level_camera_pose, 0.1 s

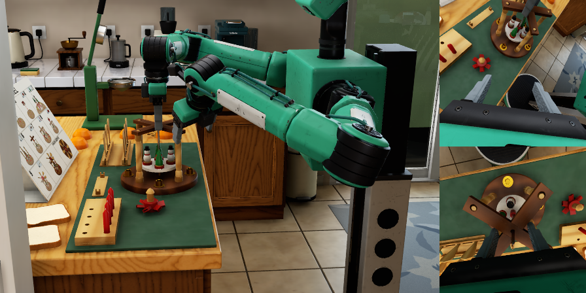R -171 447 1616, 0 100 0, 10 0 -99, 55. L -62 399 1369, -16 78 61, 82 -23 52, 80. Base. Camera 632, 0 30 95, 100 -1 0
R457612654500600500510500401055 L484600592484578561582477552080 B500500500

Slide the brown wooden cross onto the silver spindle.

R457612654500600500510500401045
